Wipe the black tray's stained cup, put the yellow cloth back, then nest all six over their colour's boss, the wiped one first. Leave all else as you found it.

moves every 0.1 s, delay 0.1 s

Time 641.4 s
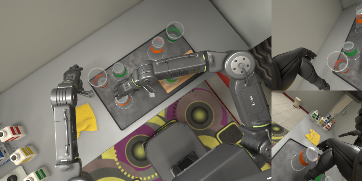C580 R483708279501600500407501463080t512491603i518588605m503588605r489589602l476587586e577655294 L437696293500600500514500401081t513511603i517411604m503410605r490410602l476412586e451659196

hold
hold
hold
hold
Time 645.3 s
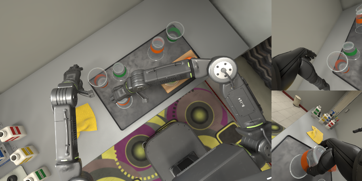C580 R478725277500600500407500464059t513504604i518576605m503576605r490572602l477572592e570663293 L437696293500600500514500401081t513511603i517411604m503410605r490410602l476412586e451659196

Rt500506500l500499500
hold
hold
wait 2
R501483500
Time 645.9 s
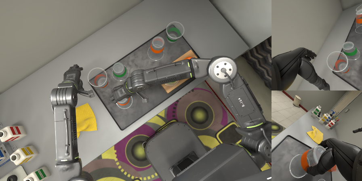C580 R478725277500600500407500464058t513504604i518575605m503575605r490571602l477571592e570663293 L437696293500600500514500401081t513511603i517411604m503410605r490410602l476412586e451659196

R501466500
R501448500e505476496
R503441499e505472494
R509439503500502500500
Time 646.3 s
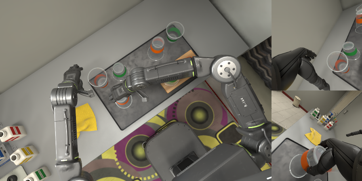C580 R477715277500600500407500464058t513505604i518575605m503575605r490570602l477571592e571659292 L437696293500600500514500401081t513511603i517411604m503410605r490410602l476412586e451658196

R517442508500504500500
R530451516500507500500
R542462522500508500500e542478507
R551475527500509500500e550483509
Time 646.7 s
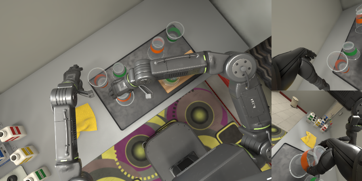C580 R482695279500600500405500468058t513505604i518575605m503575605r490570602l477571592e578648292 L437696293500600500514500401081t513511603i517411604m503410605r490410602l476412586e451658196

R556485529500508500500e554490510
R558492530499508499500t499506500e556497510
R558496531499508499500e556502508
R558499532500508499500e555505505
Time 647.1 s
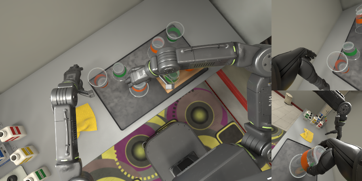C580 R500687289499600500403499478058t513505604i518575605m503575605r490570602l477571592e598644295 L437696293500600500514500401081t513511603i517411604m503410605r490410602l476412586e451658196

R558500531500508499500e554508502
R559500531500508499500e553510499
R559500531500508499500e551512497
R558500531500508499500e549513494
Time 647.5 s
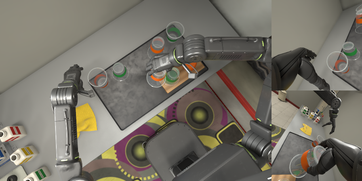C580 R521686300499600500401499487057t513505604i518575605m503575605r490570602l477571592e618646296 L437696293500600500514500401081t513511603i517411604m503410605r490410602l476412586e451659196

R558500531500508499500
R558500531500508499500
R558501531500508499500
R557506530500509499500
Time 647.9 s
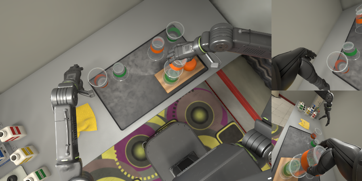C580 R538686309499600500400499496057t513505604i518575605m503575605r490570602l477571592e635652293 L437696293500600500514500401081t513511603i517411604m503410605r490410602l476412586e451659196

R554514529500509499500e535520487
R545530524500509499500
R534542518500508499500
R521547510
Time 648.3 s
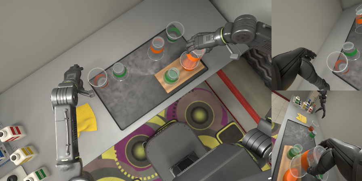C580 R560690321499600500400499508057t513505604i518575605m503575605r490570602l477571592e649660288 L437696293500600500514500401081t513511603i517411604m503410605r490410602l476412586e451659196

R511542504
R504527500
R501513499
hold
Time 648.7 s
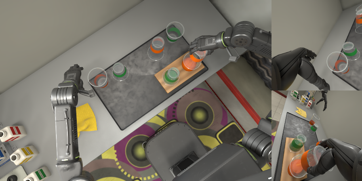C580 R565704324500600500401500512057t513505604i518575605m503575605r490570602l477571592e653666287 L437696293500600500514500401081t513511603i517411604m503410605r490410602l476412586e451659196

hold
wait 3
R499501498
hold
hold
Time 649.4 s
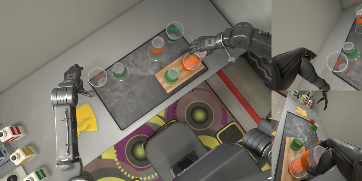C580 R565705324500600500401500512057t513505604i518575605m503575605r490570602l477571592e653666287 L437696293500600500514500401081t513511603i517411604m503410605r490410602l476412586e451659196

R500500498
hold
hold
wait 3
R500515499
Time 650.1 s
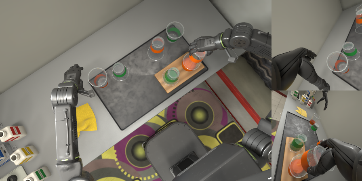C580 R565705324500600500401500512057t513505604i518575605m503575605r490570602l477571592e653666287 L437696293500600500514500401081t513511603i517411604m503410605r490410602l476412586e451659196

R500529499
R501537498
R501535499e500505501
R501527498e499501501
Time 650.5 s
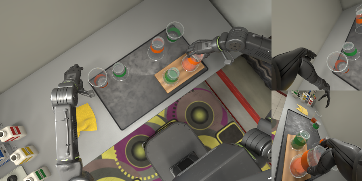C580 R565714324500600500401500512057t513505604i518575605m503575605r490570602l477571592e653668287 L437696293500600500514500401081t513511603i517411604m503410605r490410602l476412586e451659196

R500518498e497499502
R500510498t501506500e499500501
hold
hold
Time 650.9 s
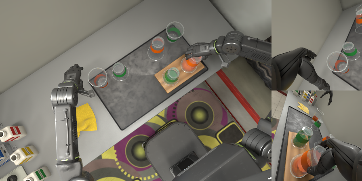C580 R565720323500600500401500512057t513505604i518575605m503575605r490570602l477571592e653669287 L437696293500600500514500401081t513511603i517411604m503410605r490410602l476412586e451659196

R500500499
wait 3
Rt500504500i500498500m500498500
Rt500501500i500499500m500499500
Rt500499500i500501500m500501500r500501500l500501500
Rt500498500i500502500m500502500r500502500
Rt500498500i500503500m500503500r500503500
Rt500497500i500503500m500503500r500504500l500503500
Rt500493500i500507500m500507500r500511500l500510497
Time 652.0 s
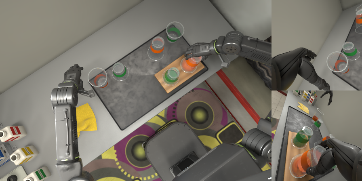C580 R565720323500600500401500512062t513503604i518577605m503577605r490572602l477572592e653669287 L437696293500600500514500401081t513511603i517411604m503410605r490410602l476412586e451658196

Rt500488499i500510499m500511500r500514500l500512495
Rt499491499m500508500r500510500
Rr500506499l500506497
Ri500501500
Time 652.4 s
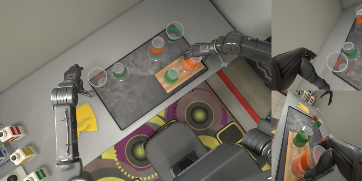C580 R565720323500600500401500512080t513493604i518586605m503586606r490585603l477582589e653669287 L437696293500600500514500401081t513511603i517411604m503410605r490410602l476412586e451658196

hold
Rr500501500
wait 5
R500494499
R499479499
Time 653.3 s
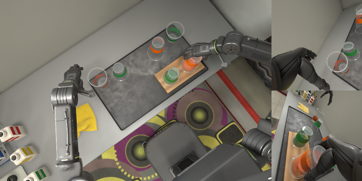C580 R565720323500600500401500512080t512491603i518588605m503588605r489589602l477587586e653669287 L437696293500600500514500401081t513511603i517411604m503410605r490410602l476412586e451658196

R493464502500501500500
R481457507500502500500
R467461513500504500500
R454474518500505500500
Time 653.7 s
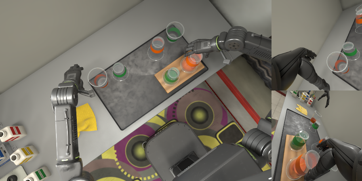C580 R563710325500600500401500513080t512491603i518588605m503588605r489589602l477587586e651666288 L438696293500600500514500401081t513511603i517411604m503410605r490410602l476412586e451658196

R446489521500505500500e446477522
R442502523501504500500e440482521
R442509523501504500500e439489518
R442513523501504501500e437497516
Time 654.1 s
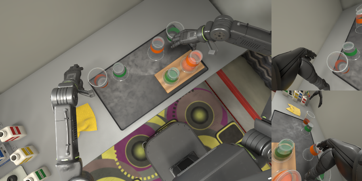C580 R545704332501600499402501519080t512491603i518588605m503588605r489589602l477587586e634658296 L437696293500600500514500401081t513511603i517411604m503410605r490410602l476412586e451659196

R445514522501504501500e439502512
R453513519
R465510513502503501500
R481506507
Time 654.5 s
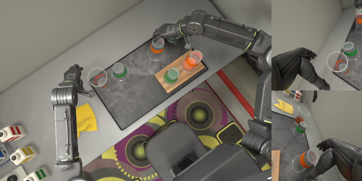C580 R526708341501600499403501522080t512491603i518588605m503588605r489589602l477587586e613658301 L437696293500600500514500401081t513511603i517411604m503410605r490410602l476412586e451658196

L502500498
hold
hold
hold
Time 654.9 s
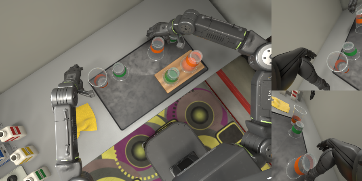C580 R521709343500600500403500524080t512491603i518588605m503588605r489589602l477587586e608659301 L437696293500600500514500401081t513511603i517411604m503410605r490410602l476412586e451658196

hold
hold
R501501499
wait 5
R501511499t500502501i500498501m500498500r500497500l500498501
R501522499
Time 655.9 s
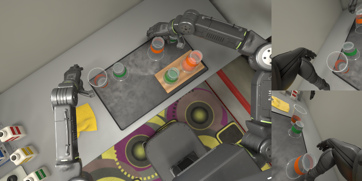C580 R521710343500600500403500524080t512491603i518588605m503588605r489589602l477587586e608659301 L437696293500600500514500401081t513511603i517411604m503410605r490410602l476412586e451658196

R501531499r500498500
R501532499
R501530499e496512502
R501526499e494509502
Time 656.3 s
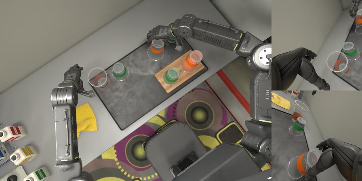C580 R521718343500600500403500524080t513492604i518586605m503586605r490586602l477585587e608663302 L437696293500600500514500401081t513511603i517411604m503410605r490410602l476412586e451658196

R501516499
hold
hold
hold
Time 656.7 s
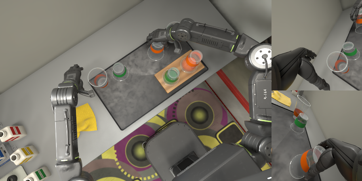C580 R521725343500600500403500524080t513493604i518586605m503586605r490586602l477585587e607665303 L437696293500600500514500401081t513511603i517411604m503410605r490410602l476412586e451658196

hold
Rt500503500i500499500m500497500r500496500l500501500
Rt500505500i500497500m500495500r500495500l500499500
Rt500505500i500497500r500495500
Rt500505500i500496500m500495500r500495500l500496502
Rt500505500i500496500m500495500r500494500l500495502
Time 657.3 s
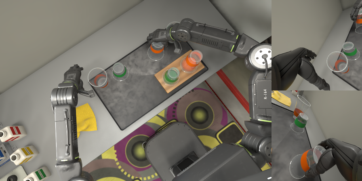C580 R521725343500600500403500524072t513497604i518583606m503582605r490581602l477582589e607665303 L437696293500600500514500401081t513511603i517411604m503410605r490410602l476412586e451658196

Rt500505500i500496500m500495500r500495500l500495502
Rt500505500i500496500m500495500r500495500l500495502
Rt500505500i500496500m500495500r500495500l499495501
Rt499500500i500496500m501500500r500495500
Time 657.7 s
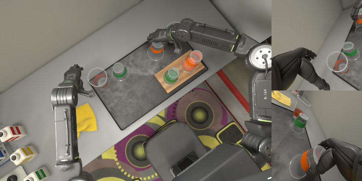C580 R521725343500600500403500524062t513502604i518577606m503577605r490575602l477575592e607665303 L437696293500600500514500401081t513511603i517411604m503410605r490410602l476412586e451658196

Ri500496500r500495500l500497500
Rt500505500i500501500m500499500r500499500l500502499
Rt501509500i499500500m500498500r500501500
hold
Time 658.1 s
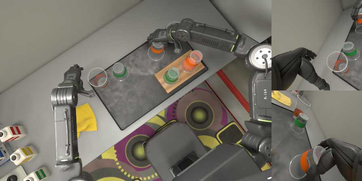C580 R521725343500600500403500524061t512502604i518575606m504576605r490570602l477571592e607665303 L437696293500600500514500401081t513511603i517411604m503410605r490410602l476412586e451658196

Ri500497500m500497500r500499500l500499500
Rl500499500
hold
R500501498r500498500
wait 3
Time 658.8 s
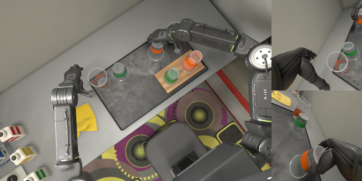C580 R521725343500600500403500524058t513505604i517575605m503576606r489571602l477572591e607665303 L437696293500600500514500401081t513511603i517411604m503410605r490410602l476412586e451658196

R501483499
R501464499
R501446499
R501438499e498475494
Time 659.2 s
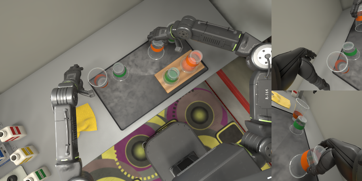C580 R521720343500600500403500524058t513505604i517575605m503576606r489570602l477572591e608663302 L437696293500600500514500401081t513511603i517411604m503410605r490410602l476412586e451658196

R501434499e495473493
R504434497t499506500e496473492
R513437493e506475492
R526443488e520477491
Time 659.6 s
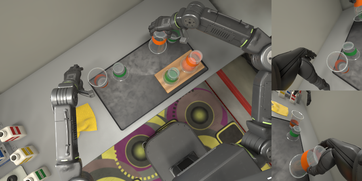C580 R522695343500600500403500524058t513505604i517575605m503576606r489570602l477572591e608654300 L437696293500600500514500401081t513511603i517411604m503410605r490410602l476412586e451658196

R541455482e537483490
R552468477e548490489
R559481474e555498487
R561489473e557504485
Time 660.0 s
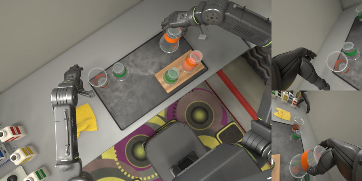C580 R533680338500600501403499525058t513505604i517575605m503576606r489570602l477572591e620648296 L437696293500600500514500401081t513511603i517411604m503410605r490410602l476412586e451658196

R562495473
R560497474
R552502477
R540506481
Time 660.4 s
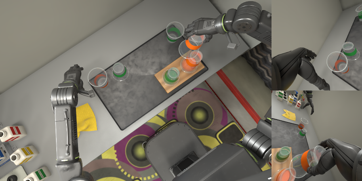C580 R557677327499600501403499525058t513505604i517575605m503576606r489570602l477572591e642651290 L438696293500600500514500401081t513511603i517411604m503410605r490410602l476412586e451659196

R524506488
hold
hold
hold
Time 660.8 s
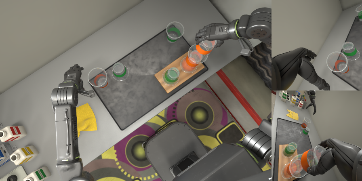C580 R565678324499600501403499524058t513505604i517575605m503576606r489570602l477572591e651657286 L438696293500600500514500401081t513511603i517411604m503410605r490410602l476412586e451659196

hold
hold
hold
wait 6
R500515498
